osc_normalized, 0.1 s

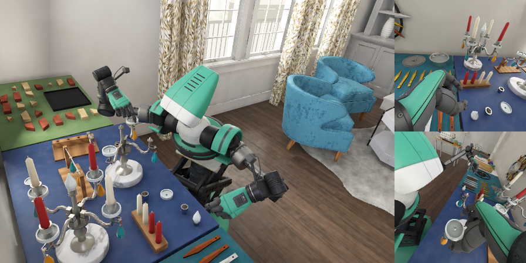R 385 -184 259, -29 13 -95, 34 94 2, 47, tips 15 4 124, 14 89 126, 7 43 74, -10 40 65, -22 40 58. L 552 370 202, -13 -68 -72, -98 19 0, 14, tips 15 -26 124, 16 -68 126, 6 -43 74, -10 -40 66, -21 -39 59. Base. Camera 1167 648 891, -73 -44 -52, -56 82 9

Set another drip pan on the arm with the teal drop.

[0.023, -0.009, 0.026, -0.001, 0.010, -0.015, 0.02, 0.000, 0.000, 0.000, 0.000, 0.000, 0.000, 0.000, 0.000, 0.000, 0.000, 0.000, 0.000, 0.000, 0.000, 0.000, 0.000, 0.000, 0.000, 0.000, 0.000, 0.000, 0.69, 0.000, 0.000, 0.000, 0.000, 0.000, 0.000, 0.000, 0.000, 0.000, 0.000, 0.000, 0.000, 0.000, 0.000, 0.000, 0.000, 0.000, 0.000]
